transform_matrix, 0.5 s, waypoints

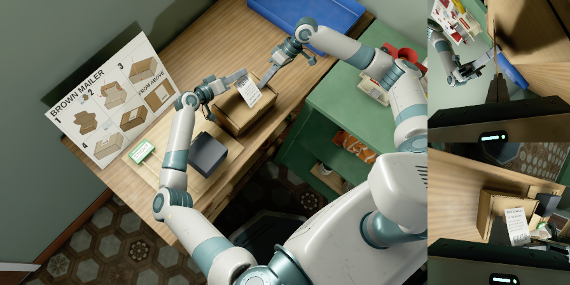R 608 -251 944, 3 55 -83, -18 82 54, 0. L 668 -202 1000, 5 -97 -23, 50 23 -84, 0. Base. Camera 187 300 2069, 28 -22 -93, -60 -80 1
right matrix: -0.983 -0.181 0.034 0.608 -0.132 0.821 0.555 -0.251 -0.129 0.541 -0.831 0.944; gripper: 0.000
left matrix: -0.865 0.500 0.051 0.668 0.074 0.227 -0.971 -0.202 -0.497 -0.836 -0.233 1.000; gripper: 0.000
base: 0.000 0.000 0.000

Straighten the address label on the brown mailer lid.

right matrix: -0.983 -0.182 0.033 0.592 -0.133 0.823 0.551 -0.253 -0.127 0.538 -0.834 0.972
left matrix: -0.871 0.491 -0.036 0.658 0.126 0.152 -0.980 -0.205 -0.476 -0.858 -0.194 1.007
